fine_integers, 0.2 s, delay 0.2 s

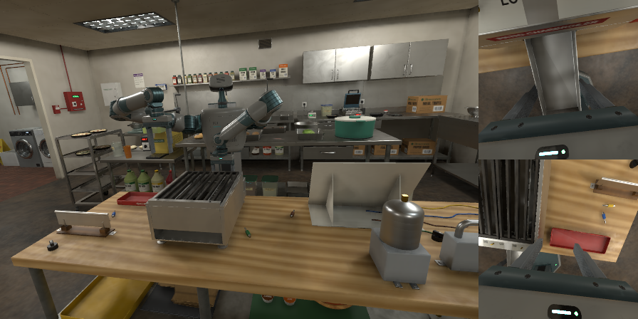R 549 -322 308, 1 0 -100, -28 -96 0, 81. L 384 -34 56, -2 0 -100, -29 -96 1, 100. Base. Camera 1680 -41 553, -96 8 -27, 10 99 -6
54880,-32201,30763,-31102,4414,-84,8136,38449,-3446,5568,31023,-4611,-229,9972,0,0,0

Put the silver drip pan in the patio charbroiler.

54849,-32206,30781,-31101,4415,-90,8136,43954,-5091,5605,31020,-4603,-37,8957,17,13,-1
